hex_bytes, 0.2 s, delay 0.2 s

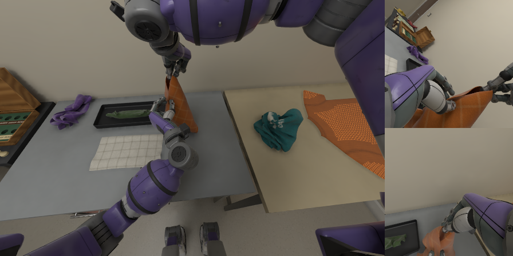R -70 248 388, -24 96 11, 58 6 81, 0, tips 17 43 126, 24 50 126, 6 48 127, -10 43 55. L -91 330 348, 17 5 98, 98 0 -17, 11, tips 15 -34 125, 24 -61 126, 6 -59 126, -10 -40 67. Base. Head -5 55. Camera 1341, 0 82 57, 100 0 0

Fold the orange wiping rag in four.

800800800800800800FF5800800800800800800800800800800800800800800800800800800FFF8017DA7F48018507F58008347F5800800800800800800800800
